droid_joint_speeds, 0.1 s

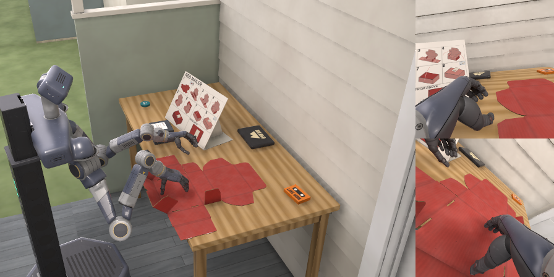R joints 66 41 -56 124 31 -102 24, 436 -296 817, 3 0 -100, 99 -17 3, 90, tips 15 -6 125, 21 99 125, 4 99 125, -12 99 122, -28 98 105. L joints -12 40 -21 81 -1 -49 50, 647 -87 849, 41 -55 -73, -90 -12 -42, 40, tips 15 -20 124, 21 -74 125, 4 -75 125, -12 -75 121, -28 -77 109. Torso joints 410. Base. Camera -271 -1762 2085, 44 73 -52, 86 -52 0

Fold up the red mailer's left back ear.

[0.10, -0.23, -0.17, -0.03, -0.21, 0.17, -0.11, 0.07, 0.000, 0.000, 0.000, 0.000, 0.000, 0.000, 0.000, 0.000, 0.000, 0.000, 0.000, 0.000, 0.000, 0.000, 0.000, 0.00, 0.01, 0.00, -0.02, 0.00, 0.01, 0.00, 0.59, 0.000, 0.000, 0.000, 0.000, 0.000, 0.000, 0.000, 0.000, 0.000, 0.000, 0.000, 0.000, 0.000, 0.000, 0.000, 0.000, 0.000, 0.000, 0.00]
